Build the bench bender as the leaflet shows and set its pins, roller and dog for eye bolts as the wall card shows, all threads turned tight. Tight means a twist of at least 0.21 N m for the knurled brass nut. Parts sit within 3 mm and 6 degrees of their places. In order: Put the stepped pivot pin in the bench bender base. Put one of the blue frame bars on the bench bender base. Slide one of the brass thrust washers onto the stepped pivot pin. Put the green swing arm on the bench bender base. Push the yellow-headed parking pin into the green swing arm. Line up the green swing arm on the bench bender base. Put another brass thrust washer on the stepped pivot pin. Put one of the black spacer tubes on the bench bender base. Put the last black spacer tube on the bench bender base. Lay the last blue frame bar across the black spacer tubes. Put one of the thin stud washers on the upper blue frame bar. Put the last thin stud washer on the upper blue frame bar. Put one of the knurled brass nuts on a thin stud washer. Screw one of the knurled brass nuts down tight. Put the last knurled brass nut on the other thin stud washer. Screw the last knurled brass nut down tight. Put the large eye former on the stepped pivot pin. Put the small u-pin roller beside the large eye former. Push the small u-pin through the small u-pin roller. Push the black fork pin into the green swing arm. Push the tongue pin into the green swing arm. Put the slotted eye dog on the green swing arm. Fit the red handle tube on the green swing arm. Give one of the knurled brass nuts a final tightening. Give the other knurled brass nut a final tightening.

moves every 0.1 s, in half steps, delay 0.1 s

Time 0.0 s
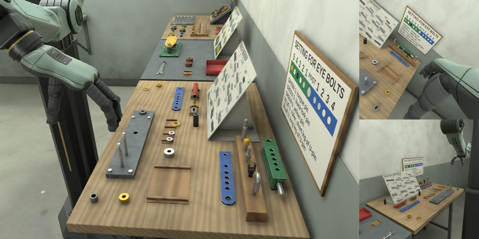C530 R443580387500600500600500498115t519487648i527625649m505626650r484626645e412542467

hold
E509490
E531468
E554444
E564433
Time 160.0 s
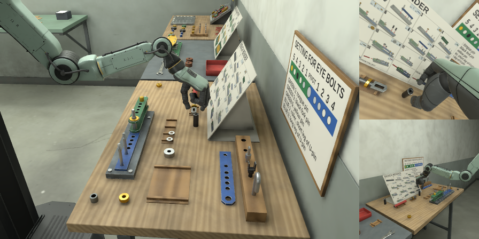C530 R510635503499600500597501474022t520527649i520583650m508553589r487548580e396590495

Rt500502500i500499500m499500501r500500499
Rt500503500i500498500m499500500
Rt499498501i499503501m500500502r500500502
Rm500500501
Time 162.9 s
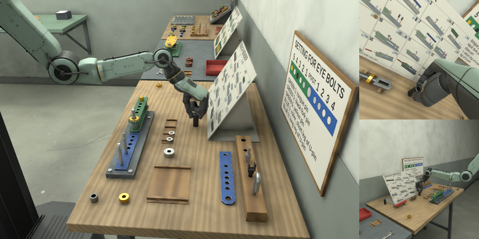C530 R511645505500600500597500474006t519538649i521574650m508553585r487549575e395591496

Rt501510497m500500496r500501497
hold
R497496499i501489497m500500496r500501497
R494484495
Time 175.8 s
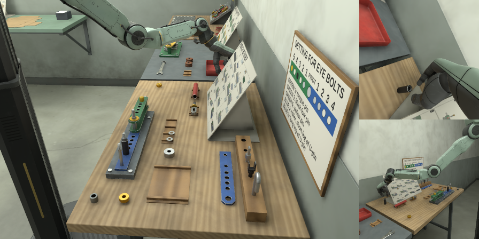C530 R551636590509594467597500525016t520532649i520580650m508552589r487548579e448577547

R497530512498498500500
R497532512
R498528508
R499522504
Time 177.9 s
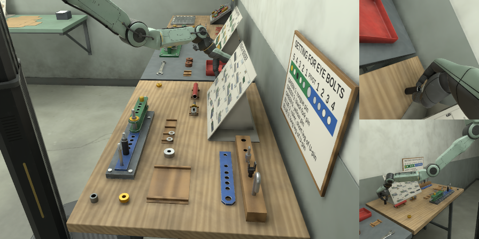C530 R551645592509594466596500526007t519536649i522572650m508553582r487548573e449574549

R500496500
R500484500m500500496r500501497
R500466500
R500440500m500501497r500501497
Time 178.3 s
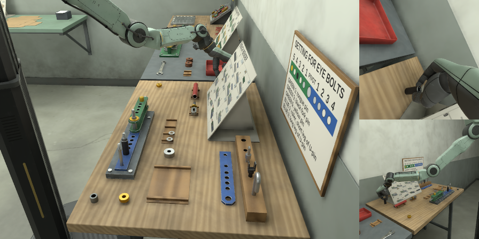C530 R551641592509594466596500526007t519536649i522572650m508553578r487550570e449575549

R500418500
R500404500
R498398500m500501499r500502499
R498394498
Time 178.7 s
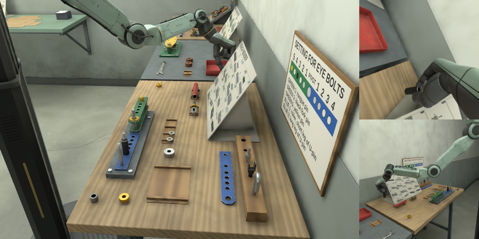C530 R551624592510594467596499526008t519536649i522572650m508554577r487550568e448576548

R494398490
R479428465500502502500
R463462436
R453486418
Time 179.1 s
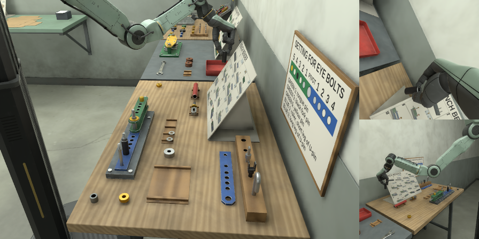C530 R546605585509594467597500526008t519536649i522572650m508555576r487552567e446579545

R451498409
R447506406498504502500
R447506406
R447506408
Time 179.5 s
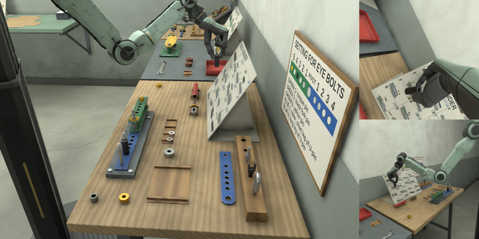C530 R535605565509594467597499525008t519536649i522572650m508555576r487552567e436591533

R447506408500504502500
R447506406t502511497
R447506404498502502500
R454506404498502502500
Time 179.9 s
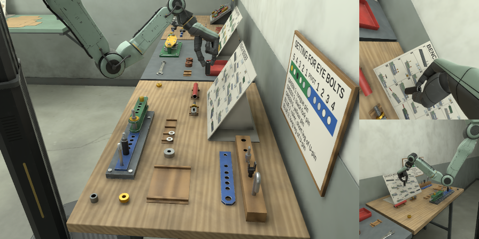C530 R523606544509594467597499523008t520537648i522572650m508555576r487552567e424599522

R462506402498504502500
R471506399
R478506397498504502500
R482506396
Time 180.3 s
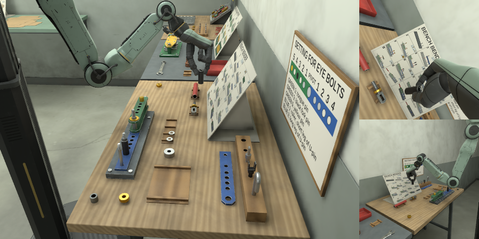C530 R516607522508594466598500521008t520537648i522573650m508555576r487552567e415603512

R484506396
R483506400500504500500
R482504404
R484504416
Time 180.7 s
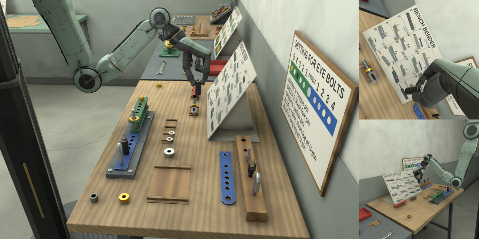C530 R512609499507594467598500520008t520537648i522573650m508555576r487552567e410604506

R489502430498502500500
R492502451
R494502470498502502500
R497500485
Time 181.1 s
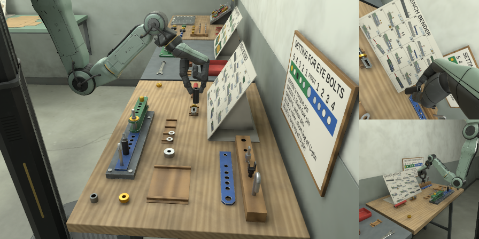C530 R510609488507594466598500519008t520537648i522573650m508555576r487552567e408605504

hold
hold
hold
B495500497
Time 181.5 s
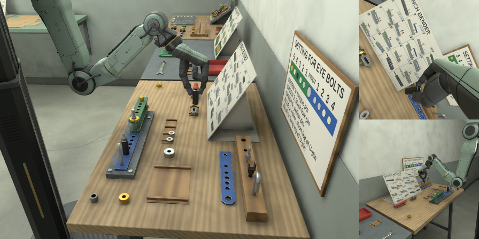C530 R509609487506594466598500518008t520537648i522573650m508555576r487552567e408605503

B486500490
B475500482
B464501475
R493496495 B455501469
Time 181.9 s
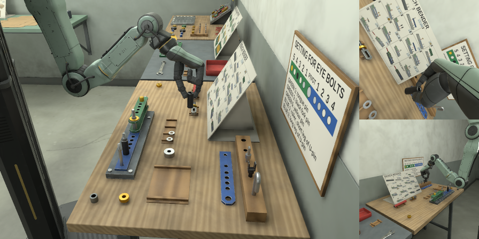C530 R502610479504594465599501515008t520537648i522573650m508555576r487552567e403605500

B450502467
B447502464
B445502464
B447502466
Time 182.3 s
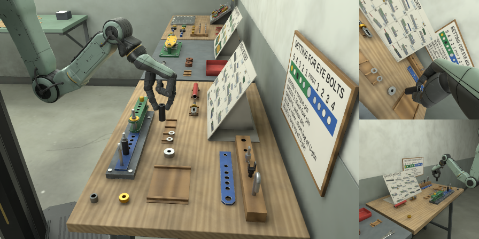C530 R474610453500594465600500502008t520537648i522573650m508555576r487552567e376605486

B451502468
B457501472
B466501478
Rt503510498i501491498 B476501484
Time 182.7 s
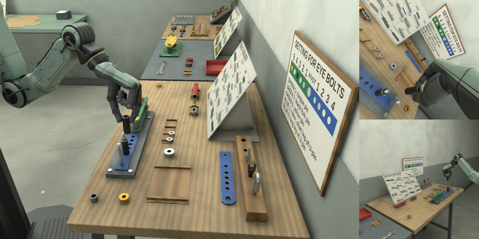C530 R451609437498594465600500493008t520537648i522573650m508555576r487552567e357605479

R506502504 B488500492
hold
hold
hold
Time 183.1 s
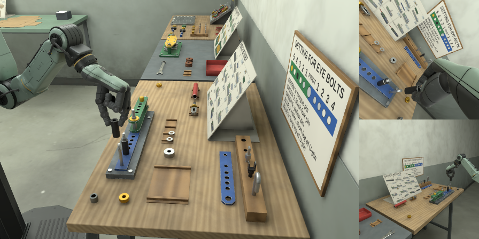C530 R448610435497594465600500492008t522537649i522573651m508555576r487552567e354605478

hold
hold
Rt500509497i501490497
hold
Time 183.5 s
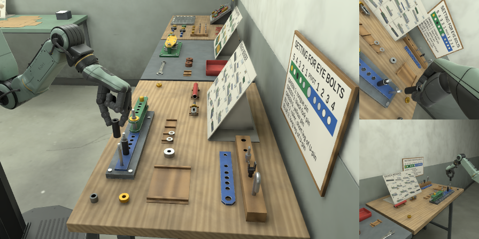C530 R448609435497594465600500492008t522537649i522573651m508555576r487552567e354605478

hold
R500512502
R500524504
R500524504
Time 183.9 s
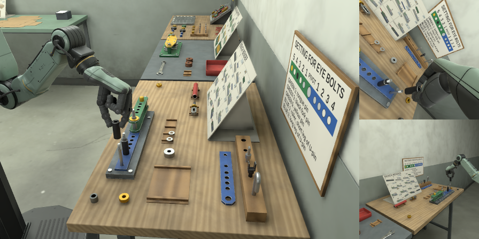C530 R448613435497594465600501492008t521537648i521573650m508555576r487552567e353605478

R500516502
R500508502
R500502500
hold
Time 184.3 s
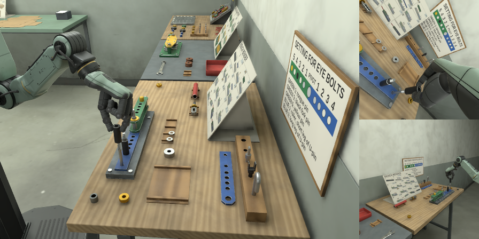C530 R448615436497594465600500492008t521537648i521573650m508555576r487552567e351605479

hold
hold
R500504500502500498500
R500508500502500496500
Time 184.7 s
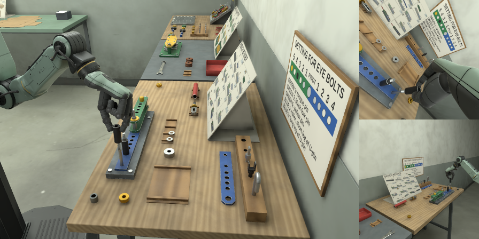C530 R448615436497594465600500492008t521537648i521573650m508555576r487552567e351605479

R498510500
R500510498
R500510500t499509498
R500508500
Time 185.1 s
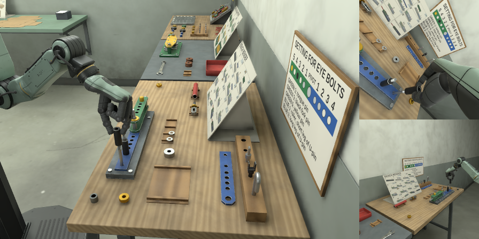C530 R448617435499594466600499492008t521537648i521573650m508555576r487552567e349605480

R500506500
R500504500
R498502500
hold
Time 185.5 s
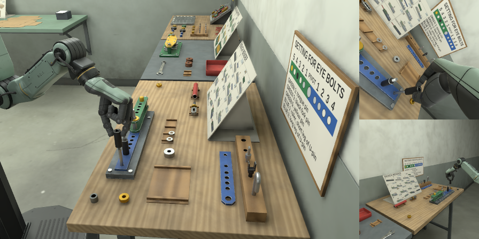C530 R448619436499594466600499492008t519537648i521573650m508555576r487552567e348606480

R500500500
hold
hold
R500518500
